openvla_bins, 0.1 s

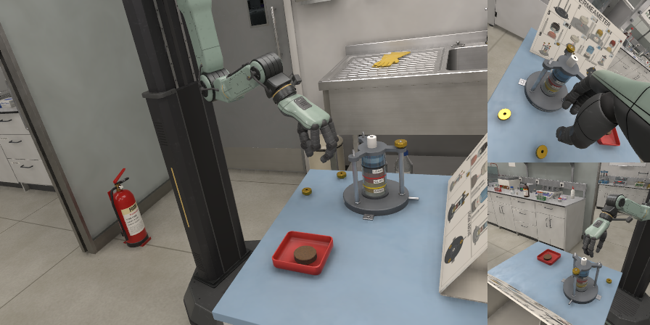R 197 -27 1030, 19 90 40, 65 19 -73, 36, tips 19 28 149, 31 84 150, 8 84 150, -13 48 80. Base. Camera 562, -19 -90 -40

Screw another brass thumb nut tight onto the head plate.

124 133 133 125 115 122 80 128 128 128 128 128 128 128 128 128 128 128 128 128 128 128
